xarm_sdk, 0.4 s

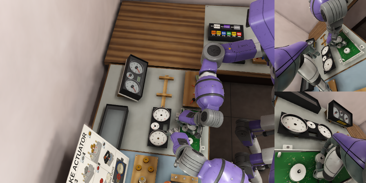R 467 148 772, -1 -3 -100, 84 -54 1, 14, tips 18 26 107, 18 66 108, 6 45 63, -10 43 56. L 496 333 922, 29 -9 -95, -18 97 -14, 96, tips 15 12 123, 21 -106 124, 4 -106 125, -13 -107 122. Camera 472 863 1996, 17 -58 -80, -98 -20 -6
right.set_servo_cartesian([466.5, 148.1, 771.6, 179.5, 1.5, 57.2])
right.set_gripper_position(125)
right.move_thumb(17.8, 26.2, 106.8)
right.move_index(18.5, 65.8, 108.2)
right.move_middle(6.2, 44.7, 62.8)
right.move_ring(-10.3, 42.9, 55.9)
left.set_servo_cartesian([495.7, 332.9, 922.4, -171.5, 15.8, -167.3])
left.set_gripper_position(850)
left.move_thumb(15.0, 12.0, 123.1)
left.move_index(21.1, -105.7, 124.2)
left.move_middle(4.0, -106.2, 125.3)
left.move_ring(-12.5, -106.9, 121.5)

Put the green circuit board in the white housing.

right.set_servo_cartesian([466.4, 148.2, 771.5, 179.6, 1.5, 57.2])
right.set_gripper_position(168)
right.move_thumb(17.7, 22.4, 107.1)
right.move_index(18.2, 69.3, 108.3)
right.move_middle(6.2, 44.8, 62.8)
right.move_ring(-10.3, 42.9, 55.8)
left.set_servo_cartesian([495.7, 332.9, 922.3, -171.4, 15.8, -167.3])
